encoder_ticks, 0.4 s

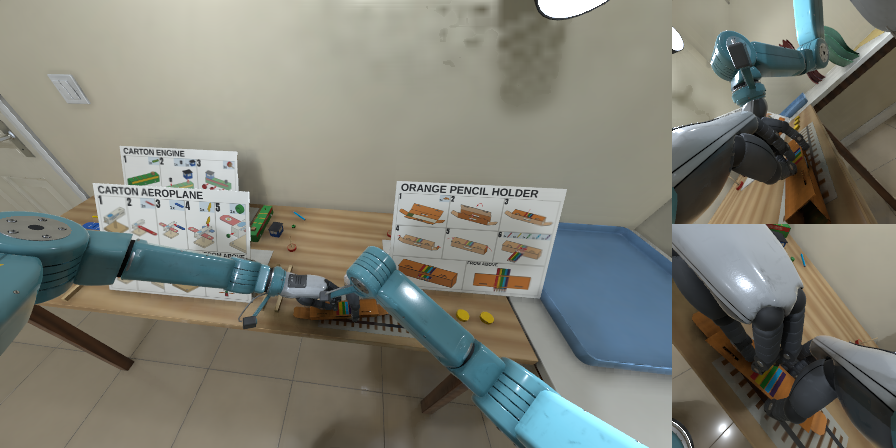R joints 40 7 -49 99 15 -98 44, 452 -25 26, -28 -3 -96, 95 12 -28, 40, tips 15 20 124, 21 75 125, 4 75 125. L joints 91 36 -126 95 27 23 40, 441 31 55, 5 -49 -87, -8 86 -50, 1, tips 14 -39 124, 21 -55 125, 4 -56 125. Torso joints 286. Base. Head 3 41. Camera 160 4 569, 75 4 -66, 5 -100 0
2501,2131,1491,3172,2218,930,2550,40,15,20,124,21,75,125,4,75,125,3078,2458,615,3127,2352,2310,2509,1,14,-39,124,21,-55,125,4,-56,125,286,0,0,2048,2080,2517

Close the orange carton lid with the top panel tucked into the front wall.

2504,2129,1493,3169,2223,926,2548,17,17,48,116,21,55,120,5,64,122,3070,2455,617,3121,2352,2310,2505,10,16,-30,126,21,-56,126,4,-55,126,286,0,0,2048,2080,2517
